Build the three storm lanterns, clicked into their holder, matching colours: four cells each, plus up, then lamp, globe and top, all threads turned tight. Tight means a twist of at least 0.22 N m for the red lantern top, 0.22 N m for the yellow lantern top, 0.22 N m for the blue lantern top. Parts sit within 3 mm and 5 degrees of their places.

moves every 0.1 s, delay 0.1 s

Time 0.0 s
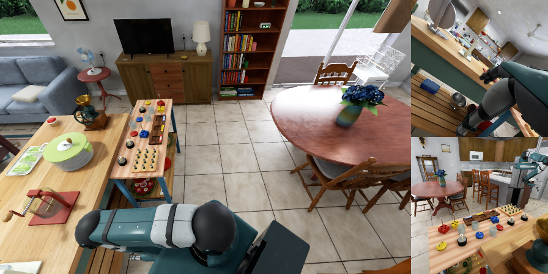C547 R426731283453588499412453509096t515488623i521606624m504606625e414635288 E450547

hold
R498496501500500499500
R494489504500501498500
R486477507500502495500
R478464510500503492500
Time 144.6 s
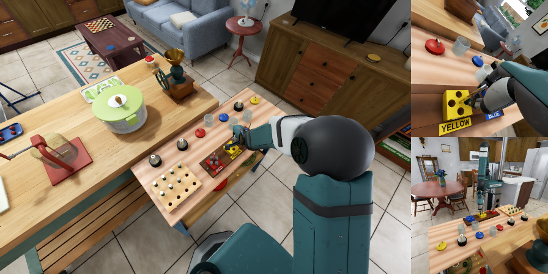C556 R528680363497600504495496600002t516535624i517559625m507545562e539556283 E550557

R500504500
R499508500
R499510500
R499510500t501507498i500493498
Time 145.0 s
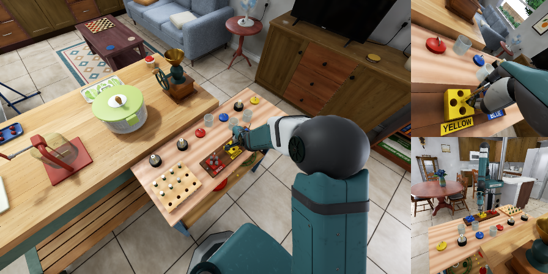C556 R528683363497600504495496600002t516535624i517559625m507545562e539557284 E550557

R500506500t500502499i500498499
R500503500t500499500i500501500
Rt500497500i500503500
R500499500t500497500i500503500
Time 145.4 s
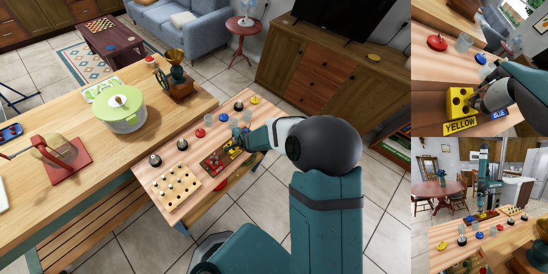C556 R528685363497600504495496600004t516534624i516560625m507545562e538559286 E550557

R500492500
R500485500t500498500m500500502
R500475500m500499507
R500466500i499501500m500499508
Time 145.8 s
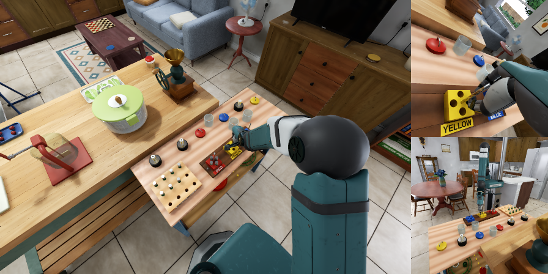C556 R528679363497600504495496600008t516531624i516563625m507544565e539555282 E550557

R500459499t499499500m500500505
R499455499m500500502
R494460496500500501500m500500502
R488470491499501503500t500498500i500502500
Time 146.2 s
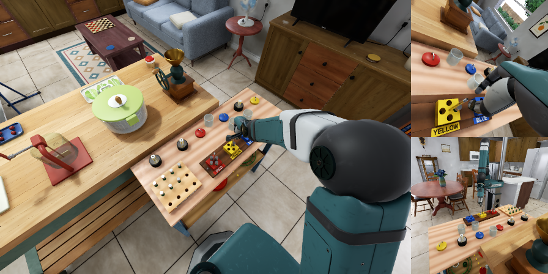C556 R527663363497600504495495600009t515530624i515564625m507544570e539547274 E550557

R478484484499502505500m500500502
R469496479500502507500m499500502
R461505473500503509500m499500502
R455510469499503511500m500500502
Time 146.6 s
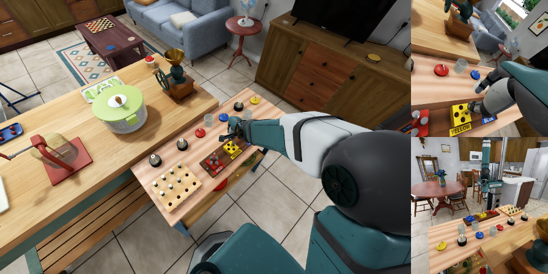C556 R516657355488599504498496600012t515528624i515566625m506544573e537542266 E550557

R453512467499502511500
R452512466500502512500m500500501
R452512466500501512500
R452513466500501513500
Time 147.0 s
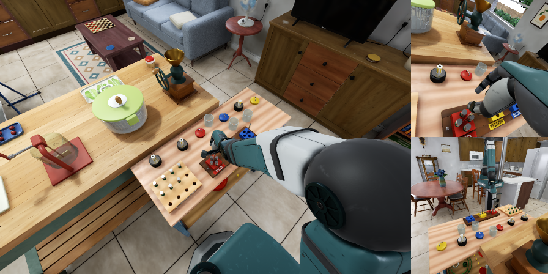C556 R496662341471596504503496600012t515528624i515566625m506544574e531541263 E550557

R452513466500500513500
R452514466500500514500
R454515468500499514500
R459517470500499513500
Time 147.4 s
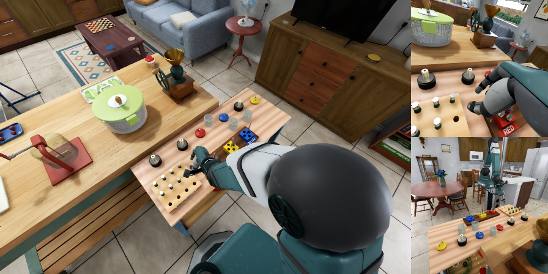C556 R476668326453588505504497600012t515528624i515566625m506543574e521543263 E550557

R469524477500499510500
R479531485500499507500
R488532492
R495528496
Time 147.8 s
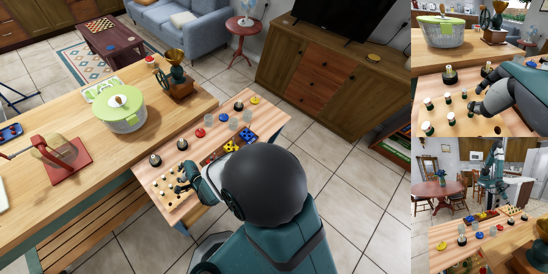C556 R464679318442582504503497600012t515528624i515566625m506543574e510552269 E550557

R499521499500500501500
R500516499
R500509500
hold
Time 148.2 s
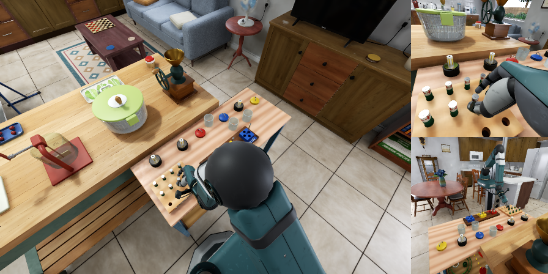C556 R463687317441581504502497600012t515528624i515566625m506543574e505560274 E550557

hold
hold
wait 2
Rt500504500i500495500
hold
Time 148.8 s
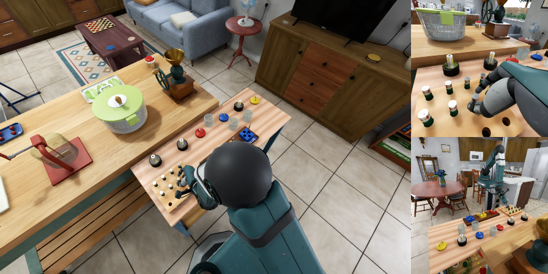C556 R463688318441581504503497600012t515528624i515566625m506543574e504561275 E550557

Rt500504500i500495500
Rt500504500i501495500
Rt500504500i501495500
Rt500501500i501495500
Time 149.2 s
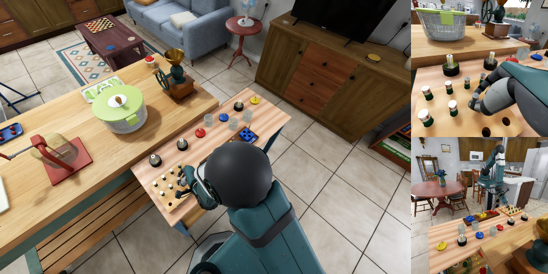C556 R463688318441581504503497600004t515533624i516560626m506544574e505561275 E550557

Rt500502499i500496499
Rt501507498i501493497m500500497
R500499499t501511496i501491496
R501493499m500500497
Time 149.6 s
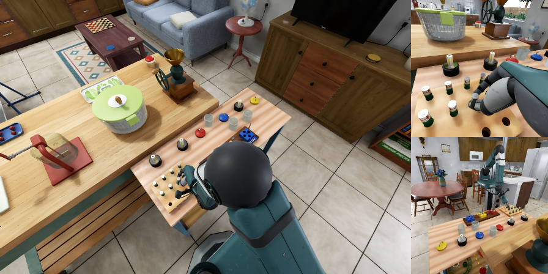C556 R463688318441581504503497600003t515533624i516558626m506544574e504561275 E550557

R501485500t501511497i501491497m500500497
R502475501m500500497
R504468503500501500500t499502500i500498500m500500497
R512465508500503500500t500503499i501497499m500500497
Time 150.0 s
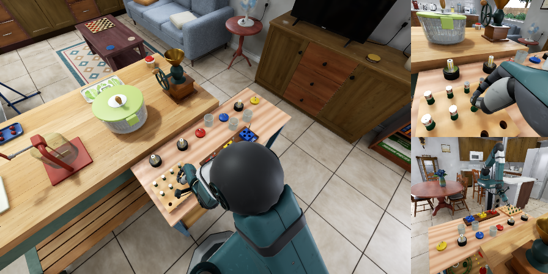C556 R463681318442581504503497600000t516540622i517552623m506544569e507555271 E550557

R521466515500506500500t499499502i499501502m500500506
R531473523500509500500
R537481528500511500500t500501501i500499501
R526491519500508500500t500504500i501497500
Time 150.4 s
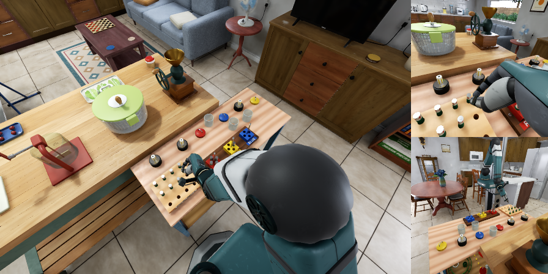C556 R472667324442581509511497599000t515539624i516554626m506543573e518545265 E550557

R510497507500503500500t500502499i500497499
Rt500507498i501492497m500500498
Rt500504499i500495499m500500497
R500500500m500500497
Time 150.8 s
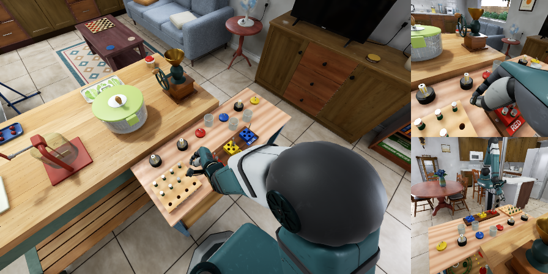C556 R478665329442581512518498598000t515540624i517551625m506544573e522544264 E550557

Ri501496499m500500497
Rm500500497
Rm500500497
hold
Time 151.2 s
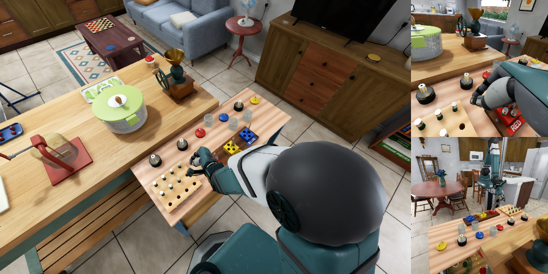C556 R478665329442581512518498598000t515540624i517552626m506544569e521544264 E550557

R499499499500500500500t500503499i500497499
R496497496500499500500t500498499i499502500m500500502
R490497492500497500500t500491500i499510500m500500505
R480501485500494500500t500488500i499514500m500500505
R474507480500492500500m500500502
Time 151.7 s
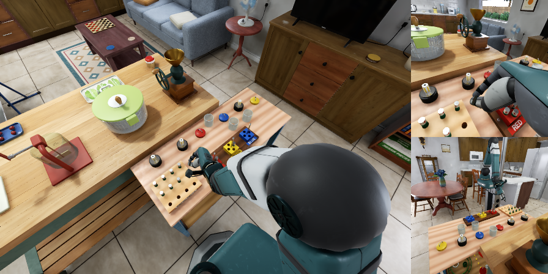C556 R476664327442581511516498599000t515538624i516554626m506544571e521543263 E550557

R473515480500492500500m500500502
R477523483500493500500
R484532488500495500500
R490536493
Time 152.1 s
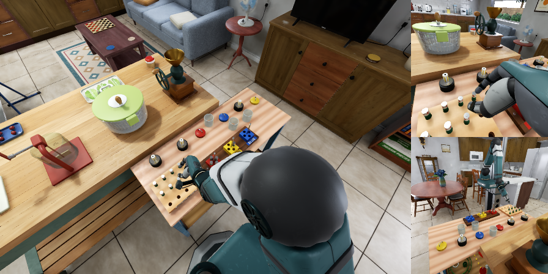C556 R465672319442581505504497600012t515528624i516566626m506544574e511550267 E550557

R495532496500499500500
R498524498
R500518499500500500500
R501513500
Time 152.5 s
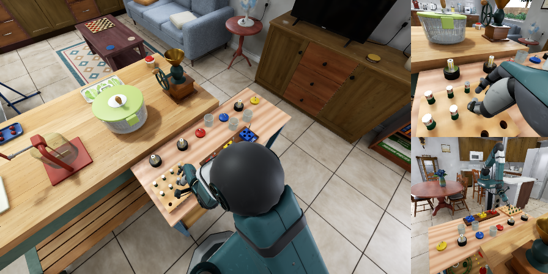C556 R463684317442581503502497600012t515528624i516566626m506544574e506558273 E550557

hold
R500501500
hold
hold
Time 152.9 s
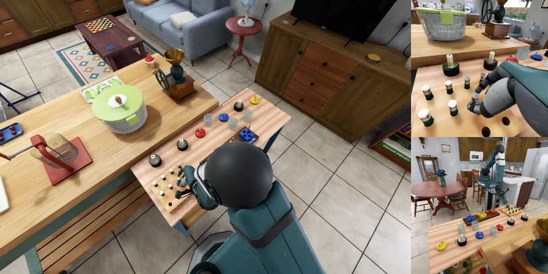C556 R463687317442581503502498600012t515528624i516566626m506544574e505561275 E550557

R501500500
hold
R501500500
R501500500
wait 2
R500499501
R499499501t500505500i500494500
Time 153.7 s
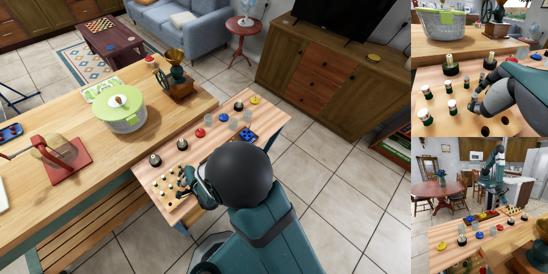C556 R463688317442581504503498600012t515528624i516566626m506544574e505561275 E550557

hold
Rt500505500i500494500
Rt500504500i500493500
Rt500504500i501494500
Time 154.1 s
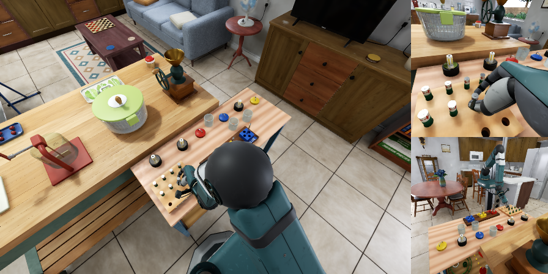C556 R463687318442581503503498600005t515532624i516560626m506544574e505561275 E550557

Rt500502499i500496498
Rt500506498i501494497m500500498
Rt501510497i502490496m500500497
R500499500t501511497m500500497
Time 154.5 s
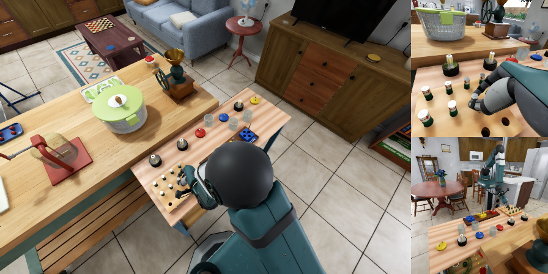C556 R463687318442581503503498600003t515533624i516558625m506544574e505560275 E550557

R500493500t501511497m500500497
R500485500500501501500i501490497m500500497
R502475501m500500497
R505468503500501500500m500500497
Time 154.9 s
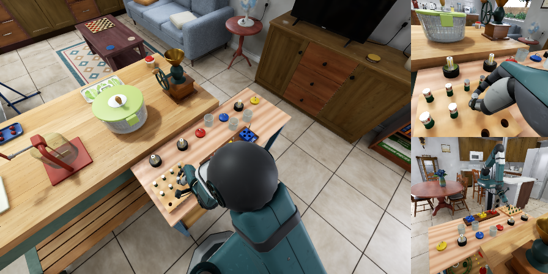C556 R463684318441581504503498600002t515534624i516558626m506544570e506558273 E550557

R513465509500503500500
R521466516500506500500m500500497
R531474523499509500500
R539481528499511500500m500500497
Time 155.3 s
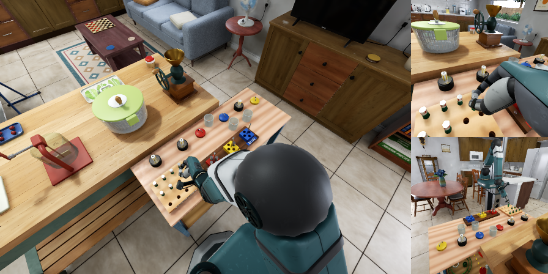C556 R468670322441581507508498600002t515534624i516557626m506544567e515547265 E550557

R544488532500512500500
R547493534500513500500t502511497m500501497
R548495535500513500500
R549496535500513500500
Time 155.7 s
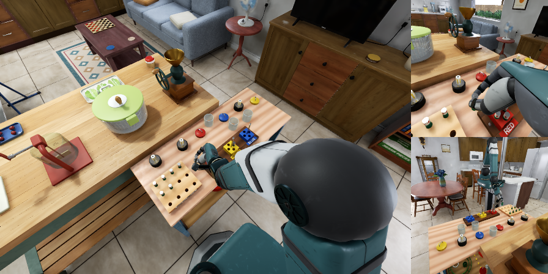C556 R486664335443581516526499597002t515534624i516558626m507545564e525543266 E550557

R549496535500513500500
R549497534500512500500
R547501533500511500500
R544506531500510500500
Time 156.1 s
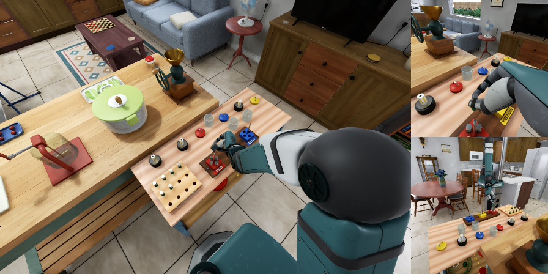C556 R506662351447580526543499590003t515534624i516558626m507545562e533544269 E550557

R536514525501508500500
R527521518501506500500
R516522510
R508517504
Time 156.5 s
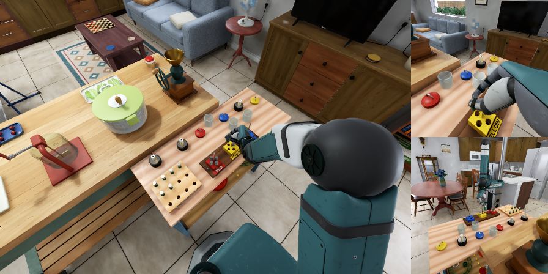C556 R522669363450580533554499584003t515534624i516558626m507545562e538552279 E550557

R504509500
R502502500500500500500
R501500500
hold
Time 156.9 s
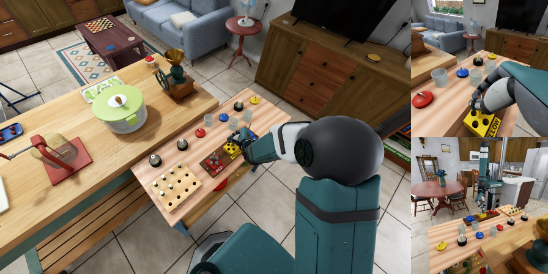C556 R523672363450580533555499584003t515534624i516558626m507545562e539554281 E550557

R500500500500500500500
R500504500
R499509500
R499511500499500500500
R500511500
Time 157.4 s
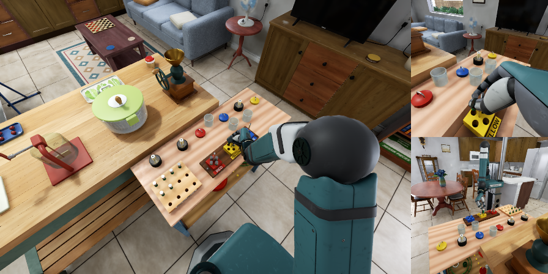C556 R523674363450580533555499584003t515534624i516558626m507545562e539555282 E550557

R500508500
R500506499
R500505500
R500505500
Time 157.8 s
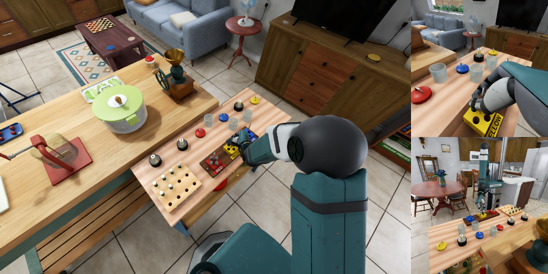C556 R522678363450581533555500584003t515534624i516558626m507545562e538558285 E550557

hold
hold
hold
hold
R501503500
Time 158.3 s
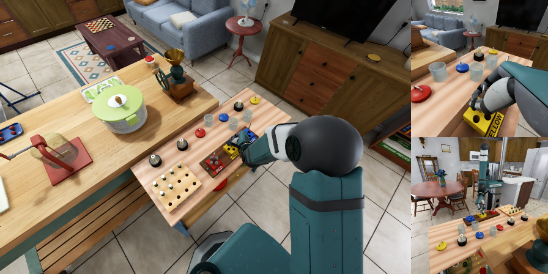C556 R522680363450580533555500584003t515534624i516558626m507545562e538559286 E550557

R501506499
R500509499
R500510499
R500509500
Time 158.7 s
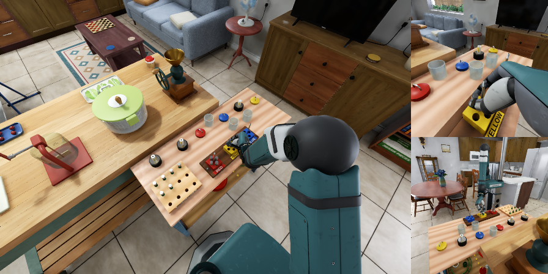C556 R523682363450581533555500584003t515534624i516558626m507545562e538560287 E550557

R500507500t501508498i501492498
R500504499t500503499i500497499
R501502499t500499500i500501500
Rt500497500i500503500
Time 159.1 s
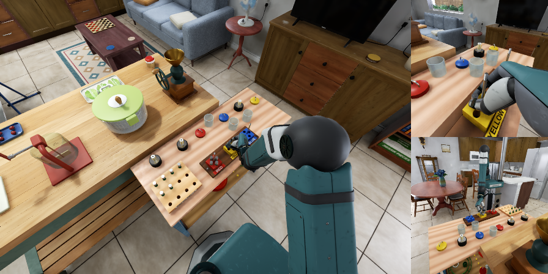C556 R523685363450580533555500584003t515534624i516558626m507545562e538563289 E550557

R500499500t500495500i499505500
R500493500
R500485500t500499500i499503500m500499503
R500474499m500500504
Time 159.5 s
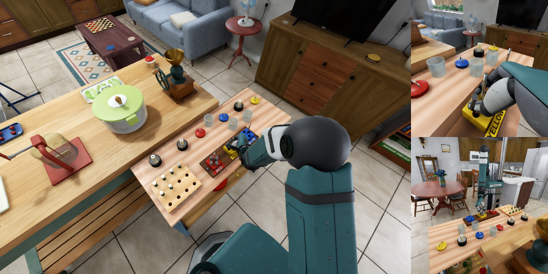C556 R523683363450581533555500584011t515529624i515563626m507545562e538560287 E550557

R500465499i500501499m500500506
R499459499499499499500i500500499m500500505
R496458498498497498500
R489465493497493495500m500498505
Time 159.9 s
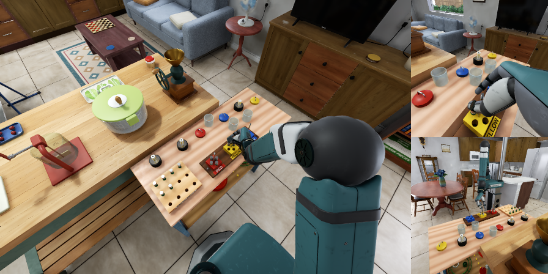C556 R522668363451581532554500584010t515530624i515564625m507545569e539549276 E550557

R481476488496489492500t500498500i500502500
R473489483495484489500
R468498480494481487500i500501500m499501502
R466503478495479486500
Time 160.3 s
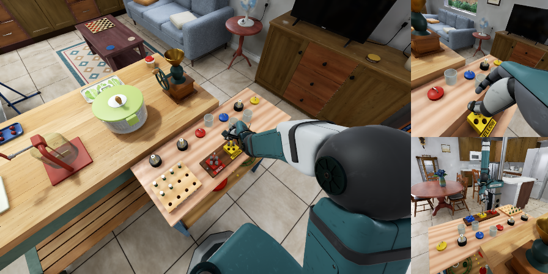C556 R514660356458589517537499593011t515528624i515566625m507543573e536543268 E550557

R465504478497478487500
R464505477498477487500
R465505477499477488500
R465505477500477488500
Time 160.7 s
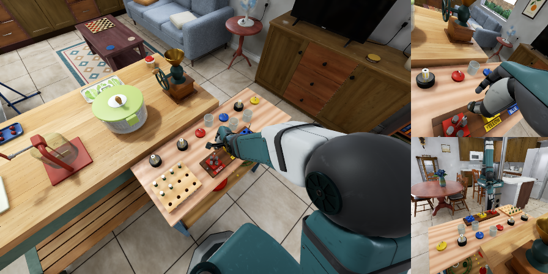C556 R500662346475597502504499600012t515528624i515566625m506544574e530542265 E550557

R465505476501477489500
R465505476502477489500
R465505475503477490500
R466505475504477490500
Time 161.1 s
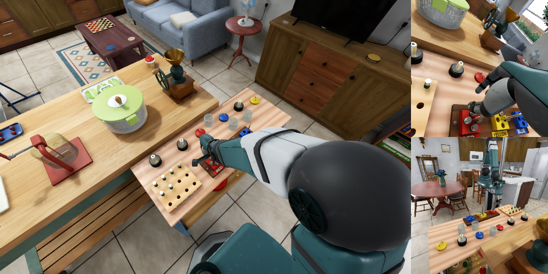C556 R489664337490599499473499596012t515528624i515566625m506544574e526541263 E550557

R466505475505476491500
R466505475506476491500
R467505474506477492500
R468505474507477493500
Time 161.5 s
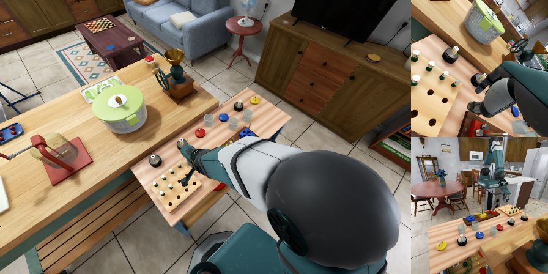C556 R475666327504600506440498580012t515528624i515566625m506544574e519542260 E550557

R468506474508477493500
R468508474509477494500
R469512474510478495500
R475520478508482496500
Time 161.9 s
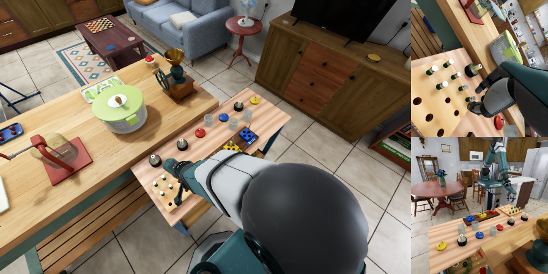C556 R462669316511597521416498555012t515528624i515566625m506544574e513543257 E550557

R481528483506486497500
R488531490504492499500
R495529495502497500500
R499522497
